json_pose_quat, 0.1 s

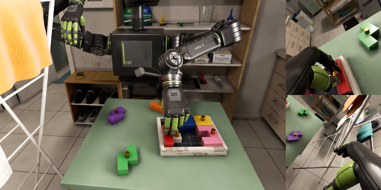R 269 -225 282, 0 0 -100, 100 1 0, 96, tips 15 -12 123, 21 106 124, 4 106 125, -13 107 122, -28 104 102. L 580 166 60, -1 -1 -100, -98 -18 1, 7, tips 15 -33 125, 24 -55 126, 6 -54 125, -10 -41 59, -21 -40 53. Base. Camera 1072 142 446, -88 -10 -47, -11 99 -2
{"right": {"position": [0.269, -0.225, 0.282], "rotation": [0.001, -0.704, -0.710, -0.001], "gripper": 0.096, "thumb": [0.015, -0.012, 0.123], "index": [0.021, 0.106, 0.124], "middle": [0.004, 0.106, 0.125], "ring": [-0.013, 0.107, 0.122], "little": [-0.028, 0.104, 0.102]}, "left": {"position": [0.580, 0.166, 0.060], "rotation": [0.006, 0.770, -0.638, -0.002], "gripper": 0.007, "thumb": [0.015, -0.033, 0.125], "index": [0.024, -0.055, 0.126], "middle": [0.006, -0.054, 0.125], "ring": [-0.010, -0.041, 0.059], "little": [-0.021, -0.040, 0.053]}, "base": [0.000, 0.000, 0.000]}

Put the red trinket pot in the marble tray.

{"left": {"position": [0.581, 0.166, 0.056], "gripper": 0.000, "thumb": [0.016, -0.039, 0.123], "index": [0.023, -0.051, 0.124], "middle": [0.006, -0.052, 0.124], "ring": [-0.010, -0.042, 0.059]}}
